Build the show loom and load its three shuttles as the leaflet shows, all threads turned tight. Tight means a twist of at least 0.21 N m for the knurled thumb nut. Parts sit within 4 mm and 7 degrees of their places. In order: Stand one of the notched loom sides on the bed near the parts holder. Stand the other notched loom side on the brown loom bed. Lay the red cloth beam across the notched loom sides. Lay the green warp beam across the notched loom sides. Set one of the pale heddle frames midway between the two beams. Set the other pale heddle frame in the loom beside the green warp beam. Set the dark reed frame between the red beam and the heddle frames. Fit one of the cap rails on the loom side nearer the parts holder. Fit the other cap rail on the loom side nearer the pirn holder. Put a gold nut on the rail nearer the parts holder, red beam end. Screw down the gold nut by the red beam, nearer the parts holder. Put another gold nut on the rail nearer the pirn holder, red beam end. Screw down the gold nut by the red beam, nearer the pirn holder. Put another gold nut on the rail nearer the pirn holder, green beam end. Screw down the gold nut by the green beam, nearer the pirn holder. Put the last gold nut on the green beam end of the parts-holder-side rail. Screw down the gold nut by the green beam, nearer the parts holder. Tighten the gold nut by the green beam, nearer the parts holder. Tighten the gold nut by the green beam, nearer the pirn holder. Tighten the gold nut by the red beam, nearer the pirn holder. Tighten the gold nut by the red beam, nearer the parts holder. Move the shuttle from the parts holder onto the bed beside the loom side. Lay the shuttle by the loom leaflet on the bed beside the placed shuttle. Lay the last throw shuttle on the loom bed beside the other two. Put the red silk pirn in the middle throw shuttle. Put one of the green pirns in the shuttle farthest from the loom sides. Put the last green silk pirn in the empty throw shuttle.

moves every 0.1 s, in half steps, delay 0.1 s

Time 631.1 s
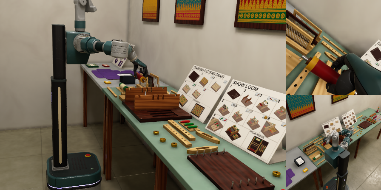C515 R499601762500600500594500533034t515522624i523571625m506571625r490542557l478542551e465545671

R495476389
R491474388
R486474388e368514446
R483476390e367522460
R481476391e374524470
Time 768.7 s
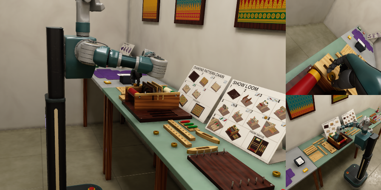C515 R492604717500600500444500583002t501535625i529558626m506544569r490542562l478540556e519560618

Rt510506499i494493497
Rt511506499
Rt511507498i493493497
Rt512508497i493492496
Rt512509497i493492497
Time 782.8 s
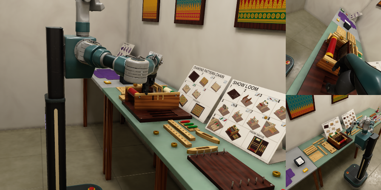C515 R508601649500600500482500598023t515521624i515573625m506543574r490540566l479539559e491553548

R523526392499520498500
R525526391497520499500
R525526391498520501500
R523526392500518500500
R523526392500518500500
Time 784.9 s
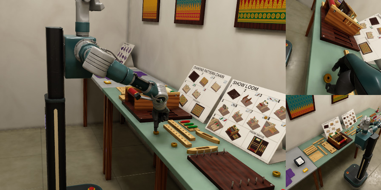C515 R522630590500600500519500598023t515521624i515573625m506543574r490540566l479539559e458543529

R498522501
hold
hold
hold
hold
hold
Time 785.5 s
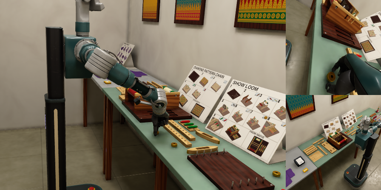C515 R522635590500600501519499598023t515521624i515573625m506543574r490540566l479539559e460544530

R499498503
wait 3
Rt500505500i500496500
hold
Rt500505500
Rt500504500i500496500
Rt500504500
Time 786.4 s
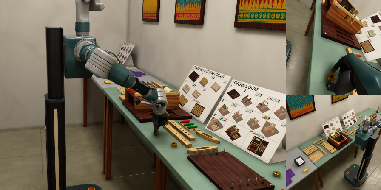C515 R522635590500600501519499598016t515526624i515569625m507543574r490540566l479539559e460544530

Rt500504500i500496500
Rt500499500i500496500
Rt500502499i500498499
Rt501507498i501494498m500500498r500500498l500500498
Rt501512497i501492498m500500497r500500497
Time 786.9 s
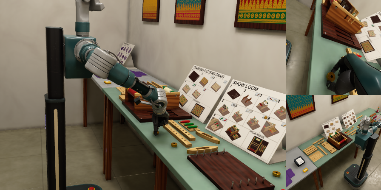C515 R522635590500600501519499598013t515527624i515566625m507543574r490540566l479539559e460544530

R497490503t501510498m500500497r500500497l501500497
R497476503m500500497r500500497
R495460519500494500500i501491498m500500497r500500497l501501498
R491450543500488500500m500500497r500500497l501500498
R487446571500480500500m500500497r500500497l500500498
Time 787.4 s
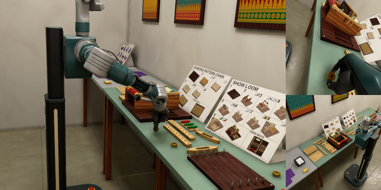C515 R521629592500600501516499599011t515529624i515566625m507543569r490540561l479540556e459544530

R484446590500476500500
R483448597500474500500m500500497r500501497l500500498
R482448599500474500500
R482448599500474500500
R482448599500474500500m500501498r499501499l500501499
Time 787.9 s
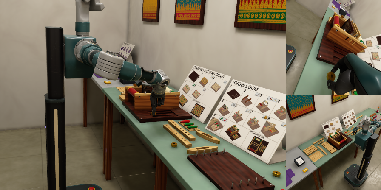C515 R517616615500600500495500600011t515529624i515566625m507543565r490541558l479540553e467547532

R481448598500474500500
R481448598501472502500e577514547
R481448598500472500500m500501499r500501499l500501499
R482448599500474500500
R481448598500474500500
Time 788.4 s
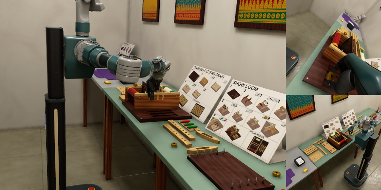C515 R513603640500600500471500596011t515529624i515566625m507545563r490542556l478541551e486551543

R481448598501474502500
R481448598502474499500
R481452598502474499500e569490592
R484472588502476499500e555492581
R486508569500482500500
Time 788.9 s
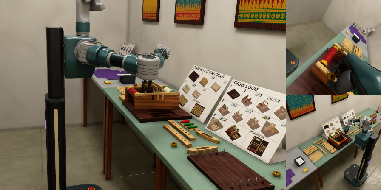C515 R509590665500600500450500586012t515529624i515566625m507545562r490542556l478541551e506551564

R490532542500490500500
R493538518
R495528504502498499500
hold
hold
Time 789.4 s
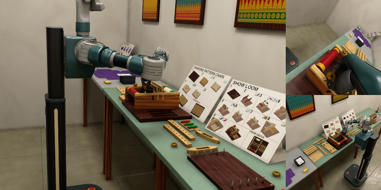C515 R508597672500600501444499583012t515529624i515566625m507545562r490542556l478541551e511554574

hold
R499500503
R498504501
R498508501497500499500
R498508501
R496508502
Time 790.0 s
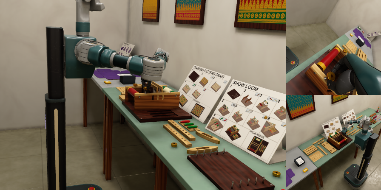C515 R508598672500600500444500583012t515529624i515566625m507545562r490542556l478541551e511555574

R496510502
R496510500
R498510501
R498510501
R498510501
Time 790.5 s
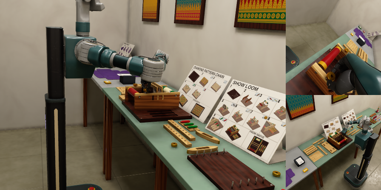C515 R508601672500600500444500583012t515529624i515566625m507545562r490542556l478541551e511556574

R496510502
R498510501
R498508501
hold
R498500501
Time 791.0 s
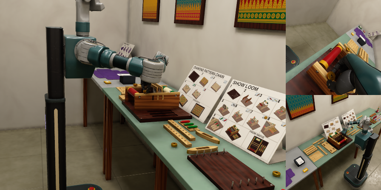C515 R508603672500600500444500583012t516529624i515566625m507545562r490542556l478541551e511557574

hold
R499500503
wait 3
Rm500500501r500500501l500500501
Rt500499500i500501500m500500502
Rt499495500i500505500m500500503r500499502l500499502
Rt495496500i504504500r500499502
Rt489500500i510500500m500500502r500499503l501499502
Rt485505500i514495500
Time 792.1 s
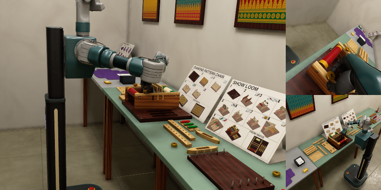C515 R508603672500600500444500583017t513525624i518570625m507545565r490541558l478540553e511557574

Rt487507500i513493500m500499502l501500502
R496498502t495508500i506492500r500500501
Rt503510499i498491498r500500501
Rt509512499i494489497m500500501
Rt510507500i494491498r500500501
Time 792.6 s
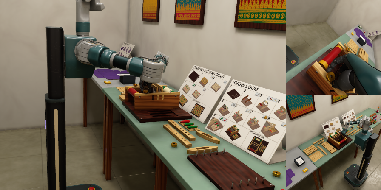C515 R508603672500600500444500583002t501535624i530560625m507544568r490541561l479540555e511557574

hold
Rt509506499i494493497l500500501
Rt510507498i493493497m500500501
Rt512507497i493493496
Rt512508497i493492496
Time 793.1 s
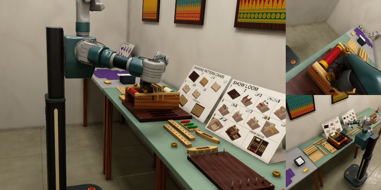C515 R508603672500600500444500583006t504532625i525562626m507544569r490541562l478540556e511557574

Rt512510497i494491497
Rt511511497i494490497
Rt510512496i497490497
Rt505500500i497501500
Rt503497499i499503500
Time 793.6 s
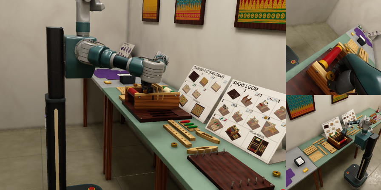C515 R508603672500600500444500583011t515529625i515565625m507544569r490541562l478540556e511557574

Rt502496500i499505500
Rt499497500i501504500
Rt492499500i508502500r500500501
R498500501t485504500i514497500
Rt484507500i515493500
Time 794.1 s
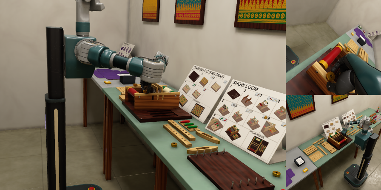C515 R508603672500600500444500583018t511525624i520570625m507544569r490541562l478540556e511557574

Rt490509500i509492500
Rt500510499i501491499
Rt507512499i495489498
Rt509511499i493488497
Rt509506499i494491497
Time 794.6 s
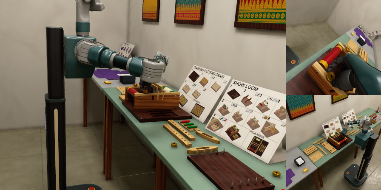C515 R508603672500600500444500583001t502536624i530561625m507544569r490541563l478540556e511557574

Rt510505499
Rt510505499i494492497
Rt511506498i494492496
Rt512507497i493492496
Rt512508497i493491496
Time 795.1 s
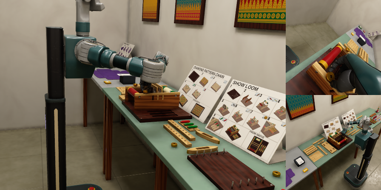C515 R508603672500600500444500583006t506533624i525563625m507544569r490541563l478540556e511557574

Rt512509497i494491497
Rt511511497i496490497
hold
Rt505498500i498503500
Rt504495500i498506500
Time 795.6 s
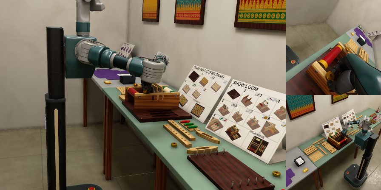C515 R508603672500600500444500583010t514529624i516565625m507544569r490541563l478540556e511557574

Rt503496500
Rt496498500i505503500
Rt487502500i512498500
Rt483506500i515494500
Rt487508500i512492500
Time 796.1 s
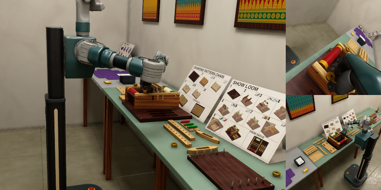C515 R508603672500600500444500583016t508526625i523569625m507544569r490541563l478540556e511557574

Rt496509499i504492499
Rt504511499i497490498
Rt509512498i494488497
Rt509506500i494491498
Rt509505500
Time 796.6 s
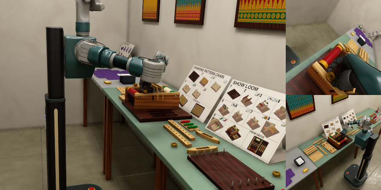C515 R508603672500600500444500583001t502537624i530560625m507544569r490541563l478540556e511557574

Rt510505499i494492497
Rt510506498i493492497
Rt511506497i493492496
Rt511508497i493491496
Rt511509497i494490497
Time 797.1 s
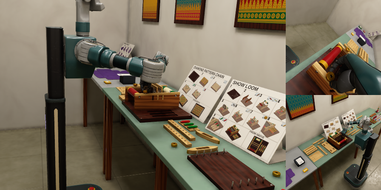C515 R508603672500600500444500583008t508531624i523564625m507544569r490541563l478540556e511557574

Rt510511497i494490497
Rt509512496
Rt504499500i498501500
Rt502497499i499504500
Rt501496500i499505500
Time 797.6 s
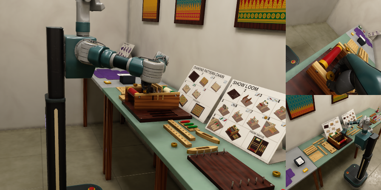C515 R508603672500600500444500583012t516528625i515566625m507544569r490541563l478540556e511557574

Rt497497500i502504500
Rt490500500i509501500
Rt485504500i515496500
Rt485507500i515493500
Rt492508500i508492500
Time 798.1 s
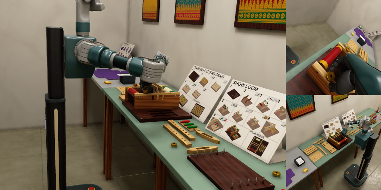C515 R508603672500600500444500583014t505527625i527568625m507544569r490541563l478540556e511557574

Rt501510499i499490498
Rt508512499i494488497
Rt509511499i494489497
Rt509506500i495492498
Rt509505499i494493497
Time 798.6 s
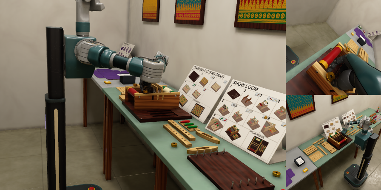C515 R508603672500600500444500583001t502536624i529560625m507544569r490541563l478540556e511557574

Rt510505498i493493497
Rt511506498i493493497
Rt511507498i493492497
Rt512509497i494491497
Rt511510497i494490497
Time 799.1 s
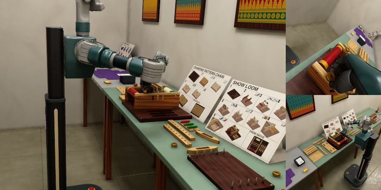C515 R508603672500600500444500583009t508530625i521564625m507544569r490541563l478540556e511557574

Rt510512496i496490497
hold
Rt504499499i499503500
Rt502496500i499506500
Rt500496500i501505500
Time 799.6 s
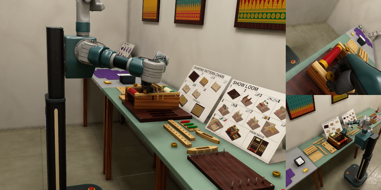C515 R508603672500600500444500583013t516527624i515566625m507544569r490541563l478540556e511557574

R496500502t493499500i506503500
Rt486503500i513498500
Rt483507500i515494500
Rt489508500i511492500
Rt498509499i503491499
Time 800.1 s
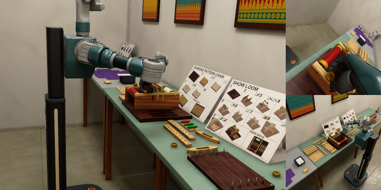C515 R508603672500600500444500583012t501529625i530566625m507544569r490541563l478540556e511557574

Rt506511499i496489498
Rt509511499i493488497
Rt509506500i494491498
Rt509506499i494492497
Rt510506499i494492497
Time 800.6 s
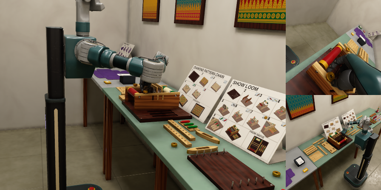C515 R508603672500600500444500583002t502535625i529561626m507544569r490541563l478540556e511557574

Rt511506498i494492496
Rt511507497i493492496
Rt512508497i493492496
Rt512509497i494491497
Rt511510497i495490497
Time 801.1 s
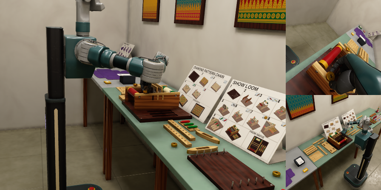C515 R508603672500600500444500583009t510531624i520565625m507544569r490541563l478540556e511557574

hold
Rt505499500i498501500
Rt503496500i499505500
Rt502495500i499505500
Rt497497500i504503500
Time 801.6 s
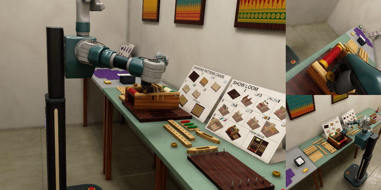C515 R508603672500600500444500583015t516527625i515568625m507544569r490541563l478540556e511557574

Rt489501500i511499500
Rt484505500i515495500
Rt485508500i513493500
Rt494509499i506492499
Rt503511499i498490499
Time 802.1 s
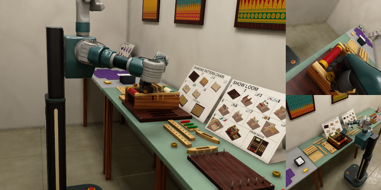C515 R508603672500600500444500583010t499530625i531564625m507544569r490541563l478540556e511557574

Rt509512498i494488497
Rt510507500i494491498
Ri494492497
Rt510505499i494492497
Rt510506498i494492497
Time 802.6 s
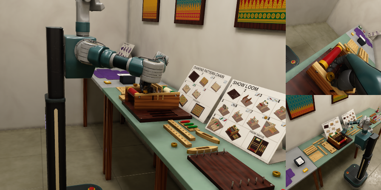C515 R508603672500600500444500583003t503535625i529561625m507544569r490541563l478540556e511557574

Rt511506497i493492496
Rt511507497i492492496
Rt511509497i493491497
Rt510510497i494490497
Rt509512497
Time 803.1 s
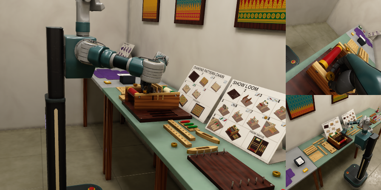C515 R508603672500600500444500583010t512530624i519565625m507544569r490541563l478540556e511557574

Rt504500500i497501500
Rt503497499i499503500
Rt502496499i499505500
Rt499497500i502504500
Rt491499500i508502500
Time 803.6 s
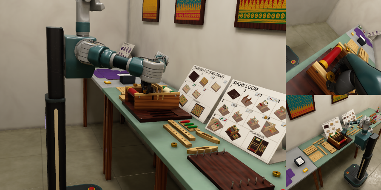C515 R508603672500600500444500583016t517526624i515569625m507544569r490541563l478540556e511557574

Rt485503500i514497500
Rt484507500i515493500
Rt490508500i509492500
Rt500510500i501491499
Rt507512499i495489498
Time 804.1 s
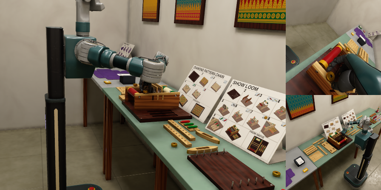C515 R508603672500600500444500583007t499532624i532563625m507544569r490541563l478540556e511557574

Rt509511499i493489497
Rt509506499i495492497
Ri495492497
Rt510505499i494493497
Rt511506498i493493497
